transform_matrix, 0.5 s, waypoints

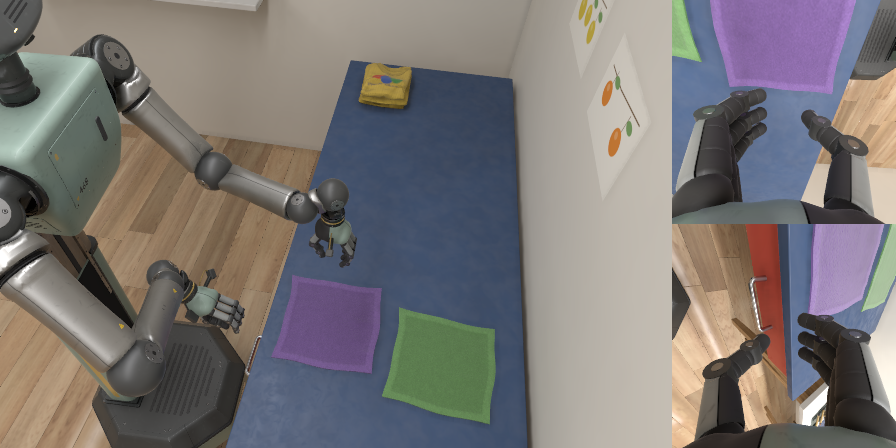R 361 -63 854, 61 -4 -79, 79 -3 61, 32, tips 0 -26 145, 23 24 147, 0 24 147, -23 24 147. L 614 118 967, 0 -1 -100, -100 5 -1, 40, tips 0 30 145, 23 -28 147, 0 -28 147, -23 -28 147. Base. Camera 722 -693 2071, -8 64 -77, 99 13 0
right matrix: 0.048 0.792 0.609 0.361 0.999 -0.030 -0.040 -0.063 -0.014 0.610 -0.792 0.854; gripper: 0.032; thumb: 0.000 -0.026 0.145; index: 0.023 0.024 0.147; middle: 0.000 0.024 0.147; ring: -0.023 0.024 0.147
left matrix: -0.046 -0.999 0.005 0.614 -0.999 0.046 -0.005 0.118 0.005 -0.005 -1.000 0.967; gripper: 0.040; thumb: 0.000 0.030 0.145; index: 0.023 -0.028 0.147; middle: 0.000 -0.028 0.147; ring: -0.023 -0.028 0.147
base: 0.000 0.000 0.000

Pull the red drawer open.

right matrix: 0.050 0.793 0.607 0.361 0.999 -0.030 -0.042 -0.063 -0.015 0.609 -0.793 0.753; index: 0.023 0.023 0.147; middle: 0.000 0.023 0.147; ring: -0.023 0.023 0.147
left matrix: -0.047 -0.999 0.006 0.615 -0.999 0.047 -0.005 0.118 0.005 -0.006 -1.000 0.866; index: 0.023 -0.029 0.147; ring: -0.023 -0.029 0.147
